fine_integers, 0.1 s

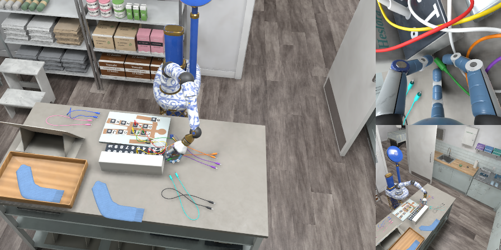R 649 78 17, 35 -61 -71, -36 62 -70, 22, tips 0 -20 147, 17 7 146, -17 7 146. Base. Camera 1857 305 1796, -64 -6 -76, -11 99 1
64926,7809,1681,-7122,26445,-10852,2151,0,-1966,14689,1719,674,14580,-1682,678,14571,0,0,0

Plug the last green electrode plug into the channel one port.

64957,7757,1270,-7125,26470,-10831,2544,0,-1940,14687,1724,1205,14665,-1779,1227,14707,18,-1,-2
